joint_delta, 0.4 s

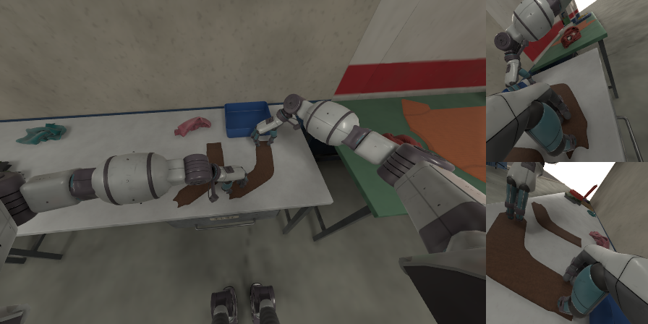R joints 69 40 -62 77 95 -64 -62, 737 -177 832, 0 1 -100, 11 99 1, 36, tips 21 30 153, 30 86 155, 6 86 155. L joints 75 46 -93 123 41 -45 26, 487 -6 833, 1 -2 -100, -47 88 -2, 36, tips 21 -30 153, 30 -86 155, 6 -86 154. Torso joints 522. Base. Head -6 54. Camera 157 -7 1485, 58 -6 -81, -10 -100 0

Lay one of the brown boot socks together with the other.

R495496500493499503494499t500500500i500500500m500500499 L494498499493494505498501t500500500i500500500m500500500 B500500500 E501500
